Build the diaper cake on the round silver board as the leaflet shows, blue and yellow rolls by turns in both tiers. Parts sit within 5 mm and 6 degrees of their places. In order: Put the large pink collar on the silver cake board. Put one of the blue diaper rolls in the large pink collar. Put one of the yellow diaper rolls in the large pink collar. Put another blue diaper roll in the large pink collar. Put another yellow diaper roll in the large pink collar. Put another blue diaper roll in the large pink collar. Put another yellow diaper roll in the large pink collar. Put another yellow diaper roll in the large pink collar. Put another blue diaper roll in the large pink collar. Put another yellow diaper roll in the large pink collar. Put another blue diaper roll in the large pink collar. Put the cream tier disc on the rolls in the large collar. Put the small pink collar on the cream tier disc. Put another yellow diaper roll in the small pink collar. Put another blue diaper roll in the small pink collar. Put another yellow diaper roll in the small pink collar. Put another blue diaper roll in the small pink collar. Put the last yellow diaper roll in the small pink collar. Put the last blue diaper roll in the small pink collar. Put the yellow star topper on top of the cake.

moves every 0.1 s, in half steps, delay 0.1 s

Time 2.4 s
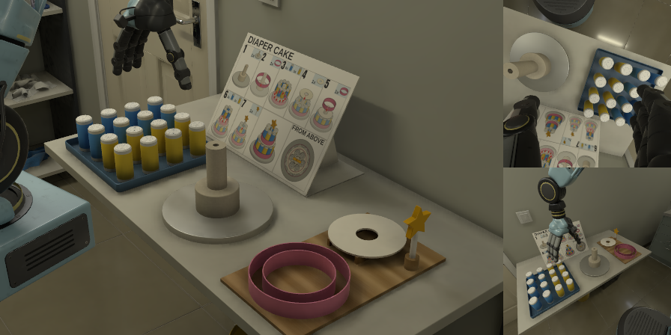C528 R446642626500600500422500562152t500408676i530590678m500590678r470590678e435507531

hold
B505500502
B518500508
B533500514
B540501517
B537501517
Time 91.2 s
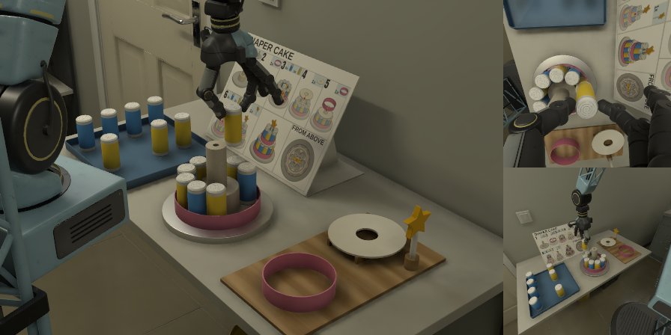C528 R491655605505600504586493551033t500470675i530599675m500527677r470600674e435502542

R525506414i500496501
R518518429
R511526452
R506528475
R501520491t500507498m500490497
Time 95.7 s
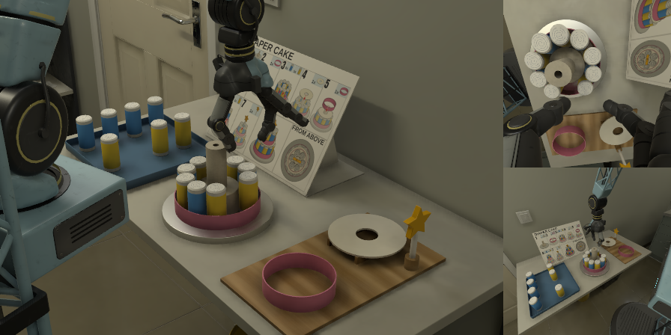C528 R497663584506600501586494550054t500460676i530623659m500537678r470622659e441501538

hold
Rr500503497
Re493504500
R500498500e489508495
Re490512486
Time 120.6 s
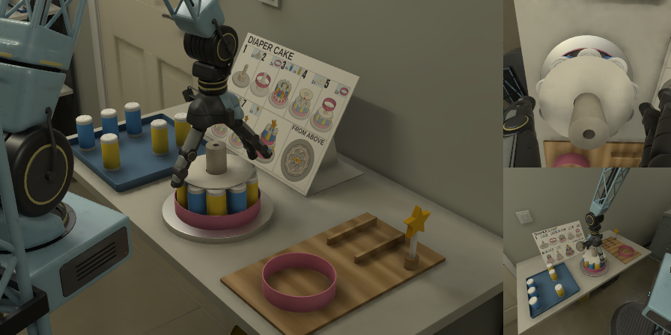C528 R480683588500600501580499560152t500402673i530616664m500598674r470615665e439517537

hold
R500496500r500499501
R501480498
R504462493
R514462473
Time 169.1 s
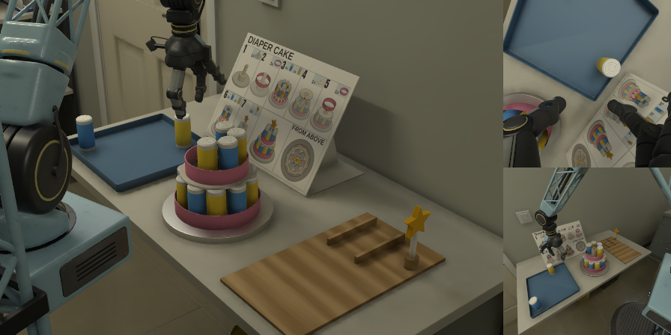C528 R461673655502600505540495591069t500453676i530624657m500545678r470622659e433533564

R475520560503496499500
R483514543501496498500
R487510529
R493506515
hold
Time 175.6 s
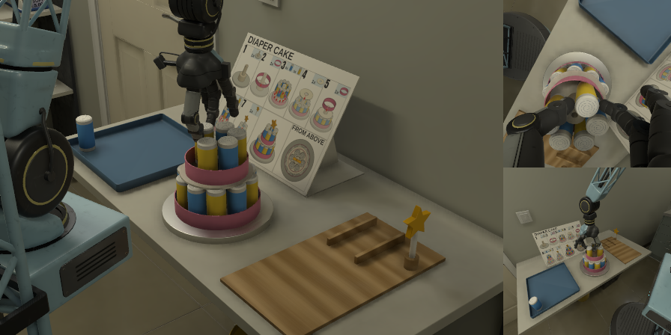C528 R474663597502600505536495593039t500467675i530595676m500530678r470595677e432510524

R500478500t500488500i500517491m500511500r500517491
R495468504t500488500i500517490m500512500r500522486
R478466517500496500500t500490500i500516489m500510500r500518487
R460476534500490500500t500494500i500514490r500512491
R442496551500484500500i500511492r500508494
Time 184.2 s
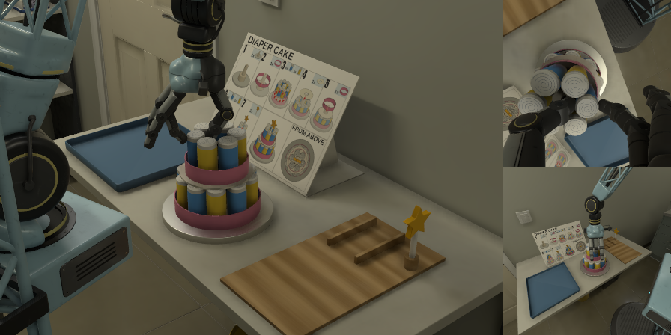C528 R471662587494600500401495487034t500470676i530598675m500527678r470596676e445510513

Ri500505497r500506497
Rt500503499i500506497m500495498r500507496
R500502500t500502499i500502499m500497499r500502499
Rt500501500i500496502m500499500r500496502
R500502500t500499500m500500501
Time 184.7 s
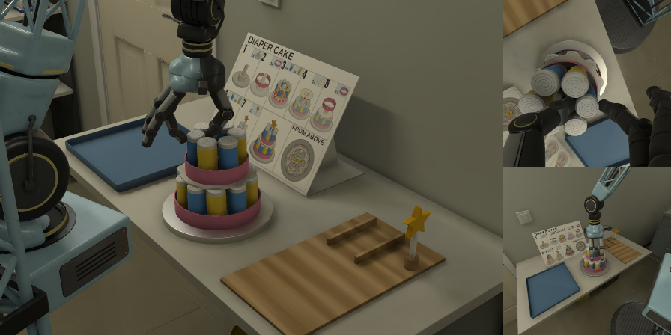C528 R471662587495600499401495487035t500470676i530603672m500528678r470602673e445510513

hold
Rt500499500m500501500
Rt500498500
R500498500t500494500i500502499m500505499r500502499
R500496500t500492500i500513493m500508499r500514492
R500486500t500494500i500516490m500506499r500518489
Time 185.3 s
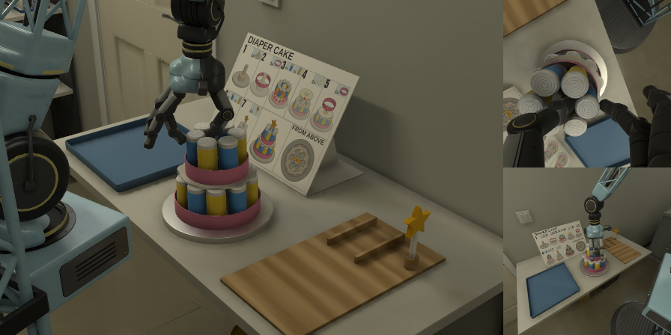C528 R471662587495600499401495487044t500465676i530599674m500532678r470599674e445510513

R503472499t500497500i500516490m500503500r500518488
R513460494502504501500i500514490r500514490
R531456484502508501500i500511492r500509493
R555464473504514500500r500505495
R577478463506522501500i500503497
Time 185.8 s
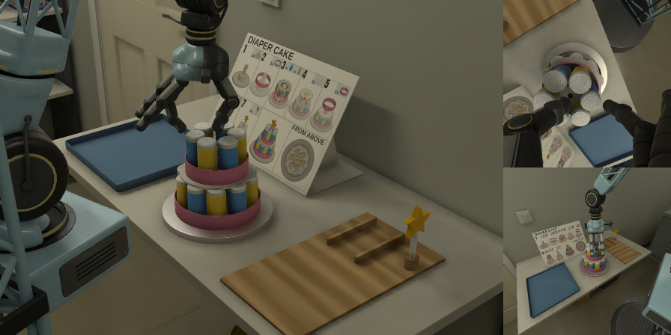C528 R475653584495600501401495491052t500461676i530623659m500537678r470622659e440507506

R590490457506526501500r500502498
R597496454506526499500i500502498
R596498456506526499500i500504496
R594500454506526499500
R595504453506526499500
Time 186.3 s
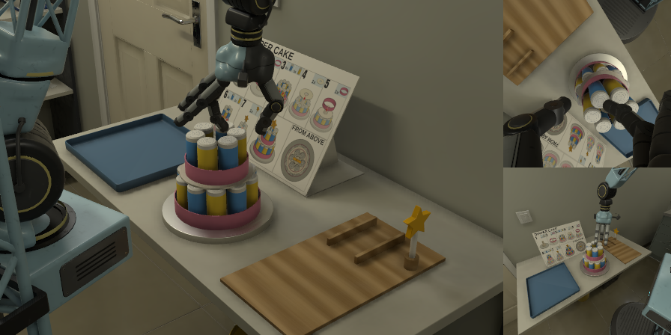C528 R500651572495600508401494514052t500461676i530622660m500537678r470625657e445508501

R595506453507526497500
R595508453505526496500
R594510454505526496500
R591514455505528496500
R592516453506528494500
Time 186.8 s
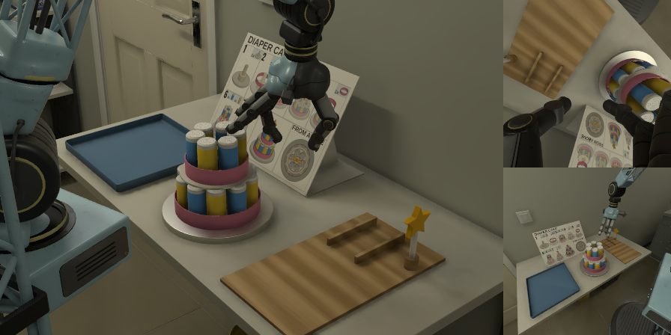C528 R526653560499599514408494538052t500461676i530622660m500537678r470625657e456511498

R591520455506526494500
R594522454505526496500
R593524456506526494500
R588526456506526494500
R588526456504526493500
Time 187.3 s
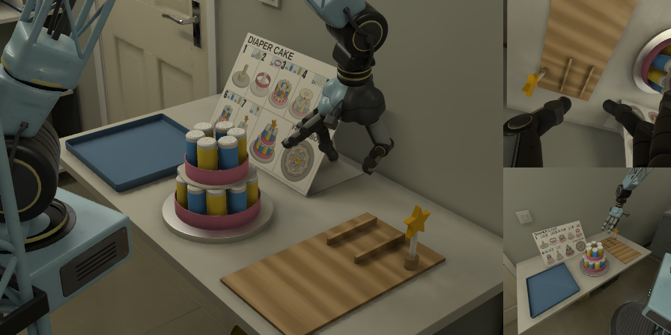C528 R552659547507598519420494560052t500461676i530622660m500537678r470625657e469517495

R587528457504526493500
R580528462504524493500
R568524467503520495500
R553520474503516495500
R539516482502512497500
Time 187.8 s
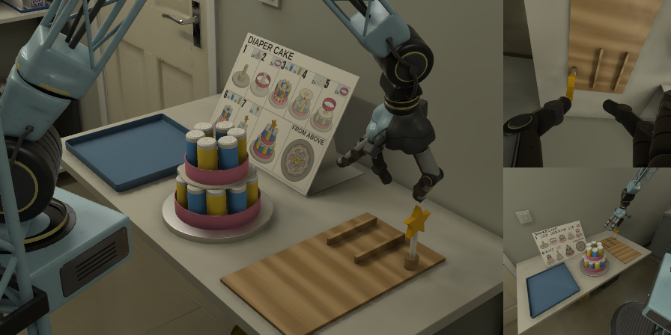C528 R572666537514597520434494575052t500461676i530622660m500537678r470625657e480523494

R523510489
R509504496499502497500
R500500500
hold
hold
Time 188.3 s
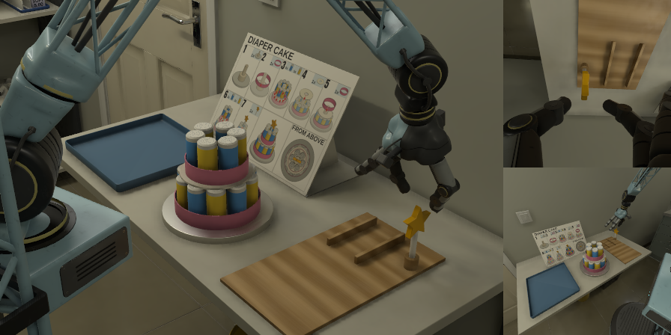C528 R578668534517597520438495578052t500461676i530622660m500537678r470625657e483525494

R499514497500502500500t500504500i500503497m500497500
R499530494500504500500t500507500m500493500
R499542494500504500500t500510500m500490500
R500544496t500507500m500493500
R499540497t500507498i500502498m500490497r500498502e519516507
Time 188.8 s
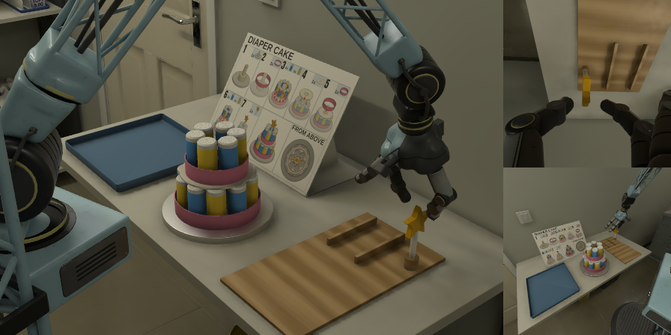C528 R578674534517597520440495580041t500467676i530621660m500531678r470625657e486527494

R500534500t500501500i500504496m500499500r500501500
R499522502t500503500i500504496m500498500
R500514500t500505499i500504497m500493499r500498501
R500508500t500515495i500500499m500478492r500495504
Rt500501501i500504496m500500501r500502498
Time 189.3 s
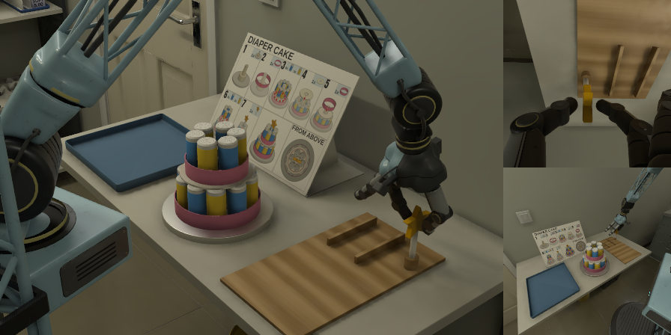C528 R578682533517597520440495580027t500473675i530620661m500524677r470623658e490531495

Rt500504500i500501499m500497500r500504496
Rt500495503i500504497m500511505r500505496
Rm500507502r500505496
R500498500t500500501m500501502r500505495
Rt500505500m500495500
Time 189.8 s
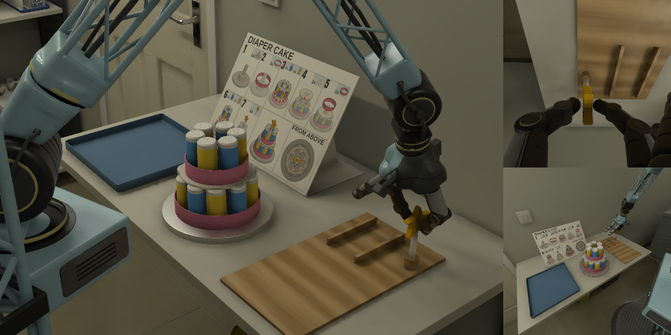C528 R578682533517597520440495580022t500476676i530625657m500522678r470621660e490531495

R500498500
Rt500505500m500494500r500504496
Rt500505500m500495500
Rt500505500m500495500
R500498500t500502499m500496498
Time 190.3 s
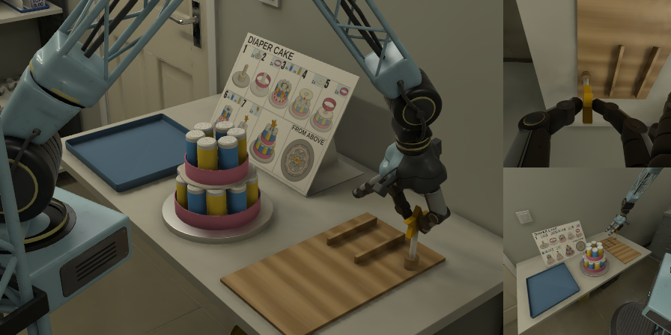C528 R578682533517596520440495580011t500482676i530625657m500516679r470619662e490531495

R500494500t500506497i500497503m500489495r500502498
R500488500t500510495i500493506m500483492r500498502
R500478500t500511495i500491508m500483492r500495504
R500468500t500511496i500492506m500482493r500494505
R499460502i500492506r500494505
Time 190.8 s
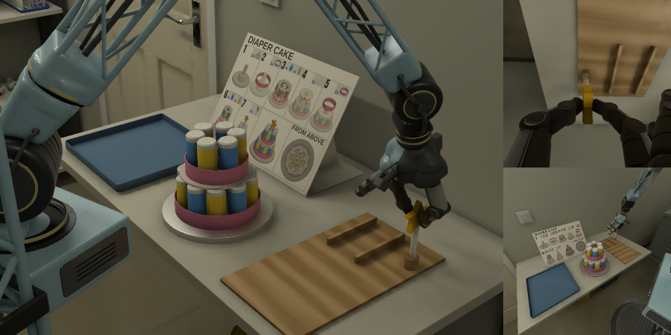C528 R578678533518596520440495580008t500483675i530618663m500514678r470615665e489530495

R487458506500506500500i500493505r500495504
R464462520500518500500r500496503
R441464534500526500500
R428464540500532500500
R425462541500534500500i500502499e426462529
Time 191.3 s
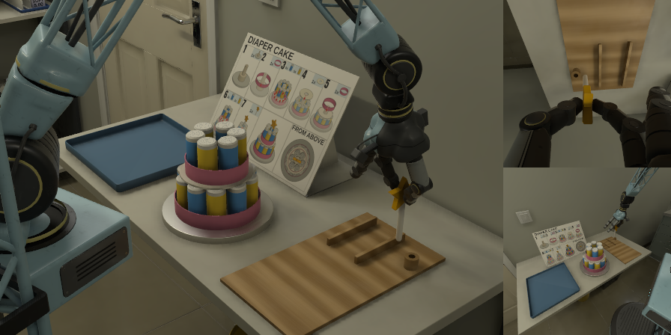C528 R569668539520596517452495588008t500483676i530606671m500514678r470609670e478522499

R425462541500534500500e432466515
R428462540499534502500e435468510
R428464540499534502500e439472507
R428464540499534502500e441476504
R428464540500534500500e438478509
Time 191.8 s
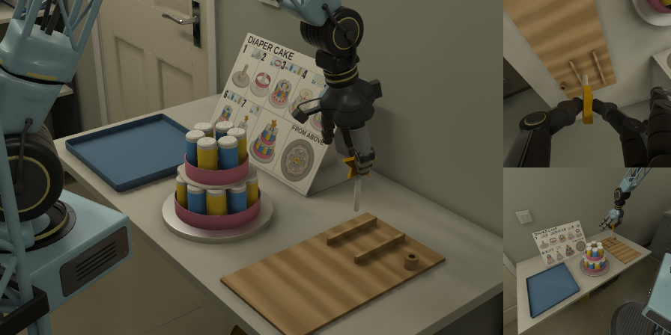C528 R547657551525596509486495599008t500483676i530608670m500514678r470609670e455511504

R430464541502534501500
R426462544501534503500
R423460544499536502500
R422460546499536502500
R422460546499536502500
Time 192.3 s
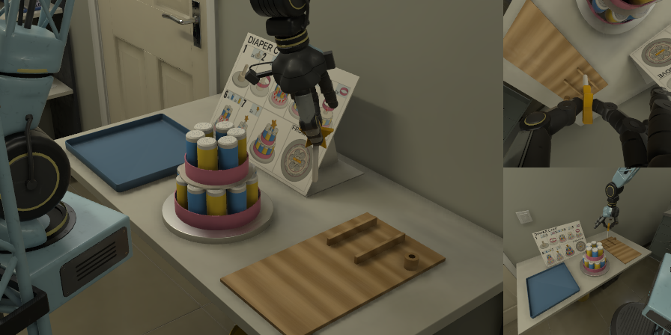C528 R526646563527596500520494598008t500483676i530608670m500514678r470609670e438507506

R423460544499538502500
R422462543499538502500
R421462545499538502500
R422460546501536503500
R424460547502536501500
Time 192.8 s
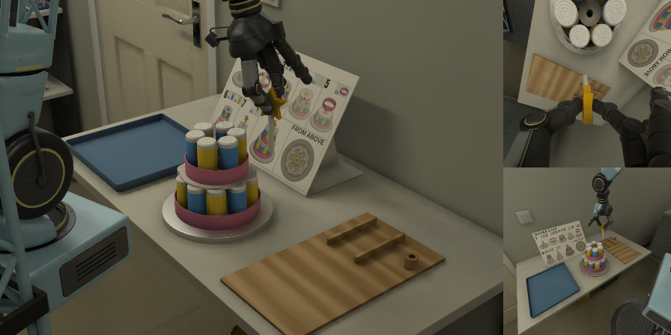C528 R507636573525596491550494587008t500483675i530608670m500514678r470609670e429505506

R423462544499538502500
R422468546499538502500
R421476548499536502500
R434504539499526502500
R452536529499514502500
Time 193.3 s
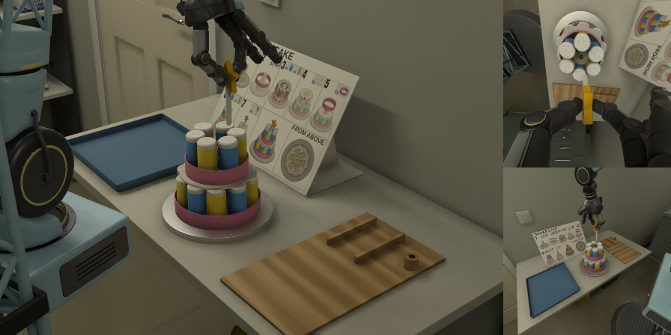C528 R484629586521596483577494564008t500483675i530608670m500514678r470609670e424505509

R473550516501506503500
R490544505
R497526498
R500508500
R500500500
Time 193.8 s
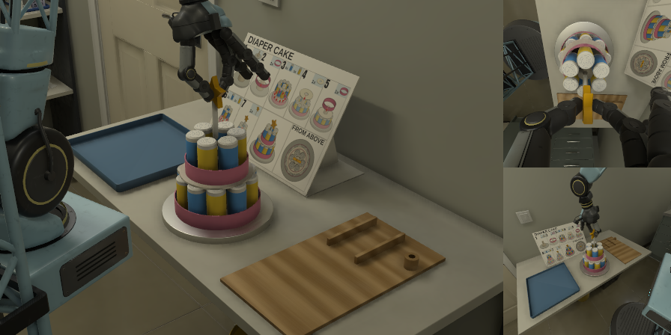C528 R481638589520596483579495561008t500483675i530608670m500514678r470609670e426506514

hold
hold
R500508500
R498518499499498497500
R498520499
R498516499
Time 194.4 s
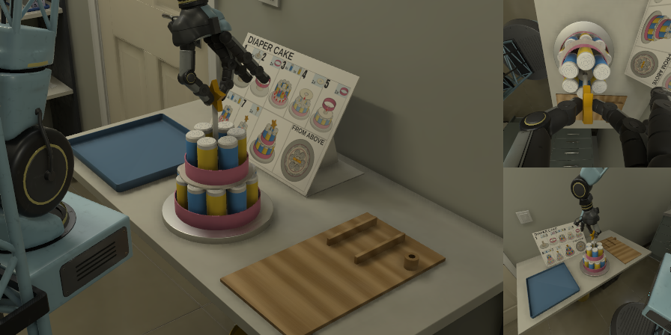C528 R481640588521596483578494562008t500483675i530608670m500514678r470609670e426506515

R501512498
R503512499
R500508500
hold
hold
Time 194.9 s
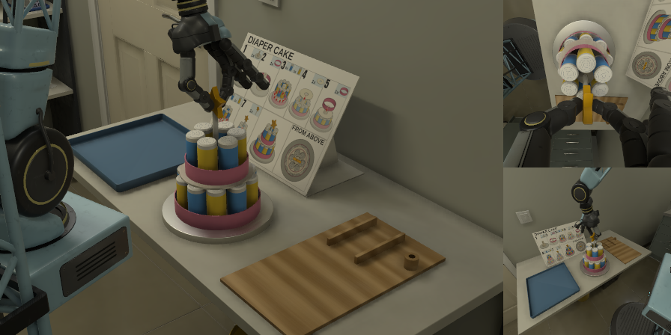C528 R481643588521596483578494562008t500483676i530608670m500514678r470609670e427507516

R500508500
R500520500
R500526500
R500524500
R500520500
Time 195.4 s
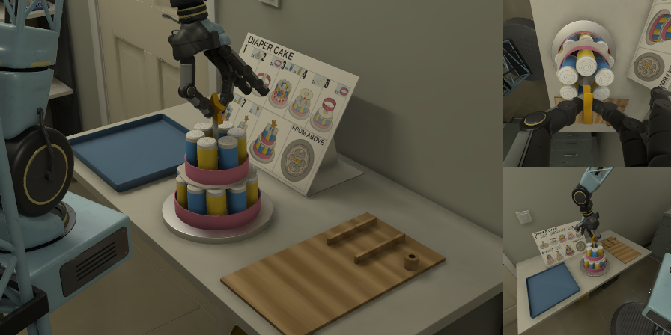C528 R481648588521596483578494562008t500483676i530608670m500514678r470609670e428508518

R500516500
R501510498
R501506498
hold
hold
Rt500505498m500491497
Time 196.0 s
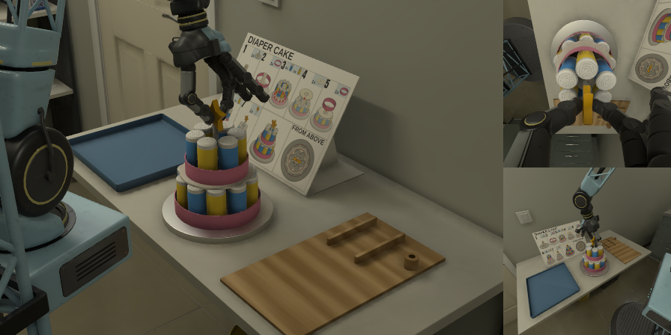C528 R481651588521596483578494562011t500481676i530608670m500516679r470609670e429508521

R500500500t500499500m500499500
Rm500501500
hold
Rt500499500m500501500
R500498500
R500488500t500495500i500501499m500505500r500501499
R500472500t500490500i500509494m500510499r500508494
R500456500t500488500i500512490m500511499r500512491
R498446499t500488500i500511491m500512500
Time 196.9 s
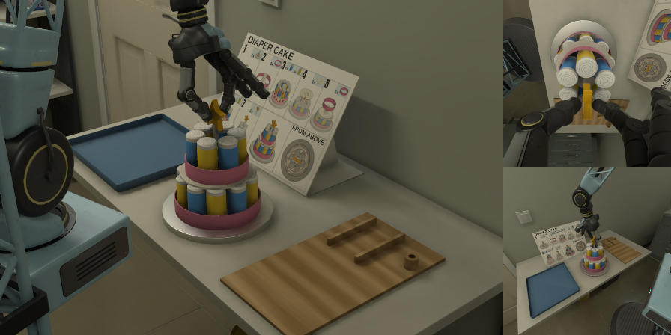C528 R481648588521596483578494562020t500477676i530610669m500521678r470610669e428508519

R495436492t500488500i500509493m500511500r500509493
R491426488t500488500i500506495m500511500
R484426476t500488500i500504497m500511500r500504496
R479434466t500488500m500512500r500504496
R479444466t500488500i500503497m500512500r500504496
